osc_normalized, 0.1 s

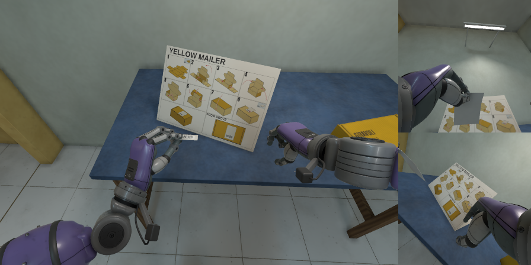R 451 -201 170, 23 10 -97, 95 20 24, 25, tips 15 20 124, 15 74 126, 6 44 74, -10 41 66. L 434 53 240, 75 -62 -24, -43 -18 -88, 0, tips 15 -42 124, 21 -52 125, 4 -51 124, -12 -47 120. Base. Head 0 48. Camera 139 0 590, 67 0 -74, 0 -100 0

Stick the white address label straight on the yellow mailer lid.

[0.000, 0.000, 0.000, 0.000, 0.000, 0.000, 0.48, 0.000, 0.000, 0.000, 0.000, 0.000, 0.000, 0.000, 0.000, 0.000, 0.000, 0.000, 0.000, 0.000, 0.000, 0.000, 0.000, 0.000, 0.000, 1.00, 0.000, 0.000, 0.000, 0.000, 0.000, 0.000, 0.000, 0.000, 0.000, 0.000, 0.000, 0.000, -0.011, -0.103, 0.007, 0.000, 0.000]
